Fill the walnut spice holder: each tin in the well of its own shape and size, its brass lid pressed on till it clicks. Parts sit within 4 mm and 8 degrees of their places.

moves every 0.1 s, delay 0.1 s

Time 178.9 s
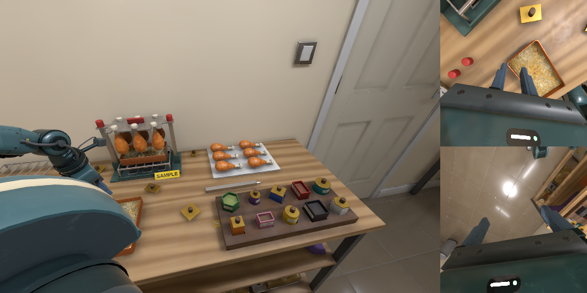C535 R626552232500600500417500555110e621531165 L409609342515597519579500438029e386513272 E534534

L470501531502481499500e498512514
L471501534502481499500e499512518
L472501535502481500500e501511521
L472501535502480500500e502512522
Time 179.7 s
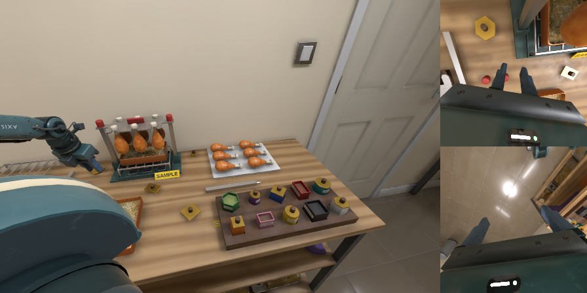C535 R626552232500600500417500555110e621531165 L384610370504595530599500489029e386523287 E534534

L472501535503481501500
L473503534502482501503
L477513529502485501500
L483522523502490501500
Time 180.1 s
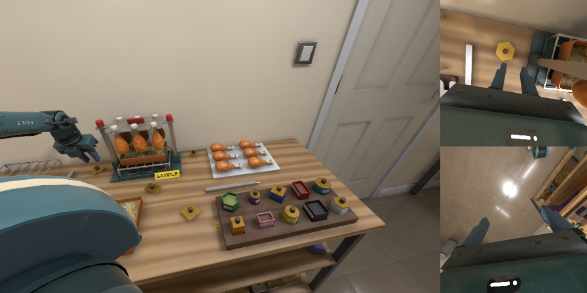C535 R626552232500600500417500555110e621531165 L372611384495594532599500517032e389532298 E534534

L489525515501494501500
L495522508
L499514503
L500505501
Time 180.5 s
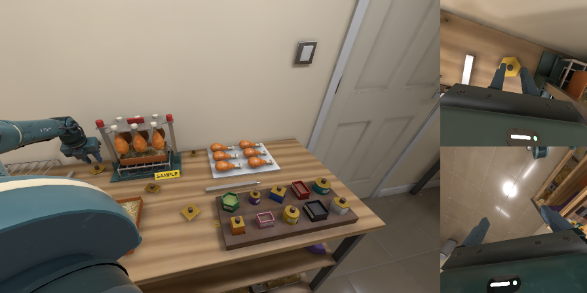C535 R626552232500600500417500555110e621531165 L367620391491594533596500527032e393542306 E534534

hold
hold
L498505498
L496510495
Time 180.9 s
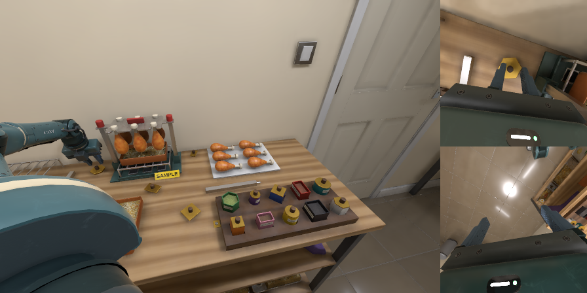C535 R626552232500600500417500555110e621531165 L367622391491594533596500527032e393543306 E534534

L496514497
L498514500
L500510501
hold
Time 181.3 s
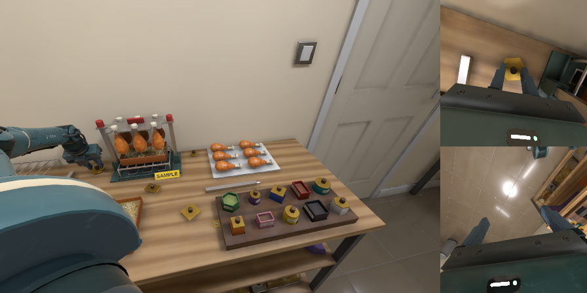C535 R626552232500600500417500555110e621531165 L366628390491594533596500527032e394545308 E534534

hold
L500499500500500500468
hold
L500500501
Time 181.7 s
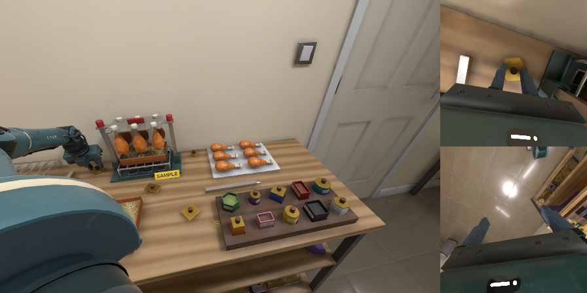C535 R626552232500600500417500555110e621531165 L366628390491594533596500527025e394545308 E534534

hold
hold
hold
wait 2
L501490498
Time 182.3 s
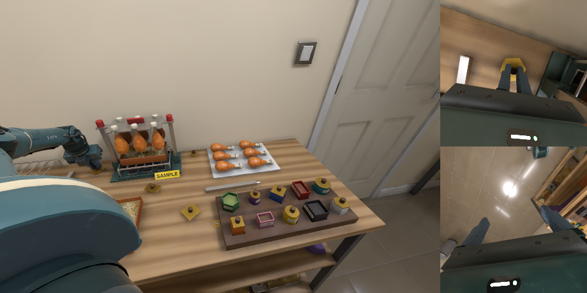C535 R626552232500600500417500555110e621531165 L366627391491594533596500527013e394546308 E534534

L501479495
L503464492
L509458488
L520461483500499499500
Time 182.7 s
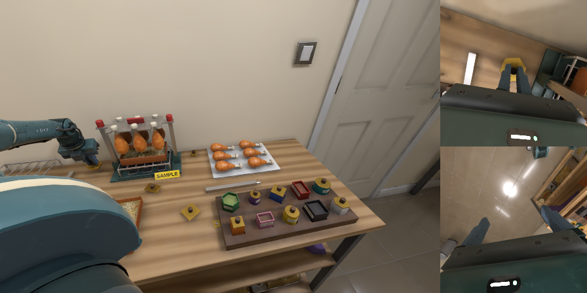C535 R626552232500600500417500555110e621531165 L367617388490594533596500527013e392539304 E534534

L531473477500498499500e491467473
L540485473500498500500
L543495472500498500500
L546499471
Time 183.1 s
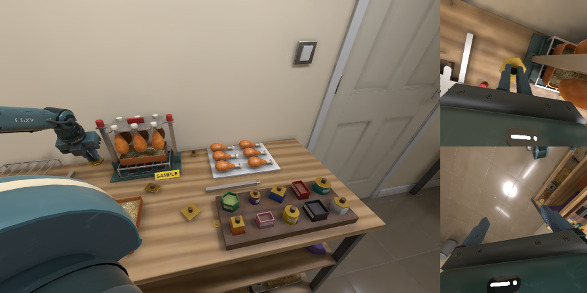C535 R626552232500600500417500555110e621531165 L380607379490594533596500529013e388525293 E534534

L547500471499498499500
L547500471499498499500e503482491
L548500471499498500500e503486493
L548499473500498500500e503490496
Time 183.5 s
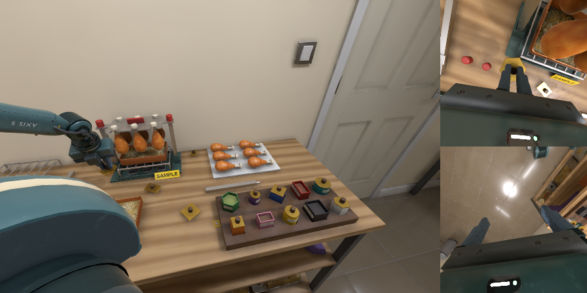C535 R626552232500600500417500555110e621531165 L400607367489594533595500531013e389515288 E534534

L549500475500497500500
L550499477
L551499479500498499500
L552499481499498499500
